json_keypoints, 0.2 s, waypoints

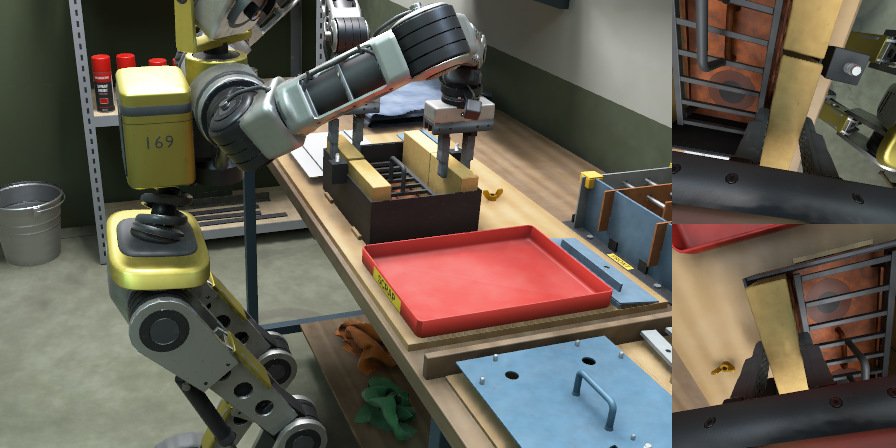R 429 -136 112, 0 0 -100, -100 -2 0, 32. L 269 -7 116, -1 0 -100, -100 -1 1, 32. Base. Camera -150 -1295 601, 27 86 -43, 96 -29 2
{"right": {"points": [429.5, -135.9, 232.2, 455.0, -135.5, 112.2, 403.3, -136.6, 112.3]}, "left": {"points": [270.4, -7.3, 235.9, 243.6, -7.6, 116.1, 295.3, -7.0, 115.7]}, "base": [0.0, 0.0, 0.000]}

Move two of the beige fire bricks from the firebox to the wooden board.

{"right": {"points": [429.1, -135.2, 260.2, 439.5, -134.9, 140.3, 419.2, -135.3, 140.2]}, "left": {"points": [270.4, -8.0, 277.9, 260.0, -8.6, 157.9, 280.3, -8.3, 157.9]}, "base": [0.1, 0.0, 0.000]}
